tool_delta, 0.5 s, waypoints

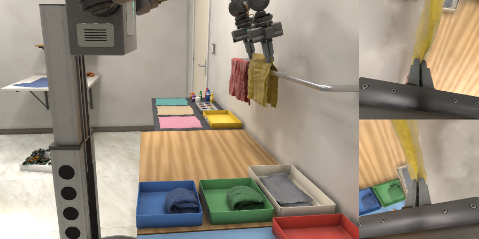R 329 88 1116, 27 96 3, 96 -27 12, 3. L 308 90 1305, 29 95 -10, -95 28 -11, 2. Base. Camera 537, 0 28 96, 100 -1 0

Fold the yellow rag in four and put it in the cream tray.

R499501500499500501497 L499498500500500500498 B500500500
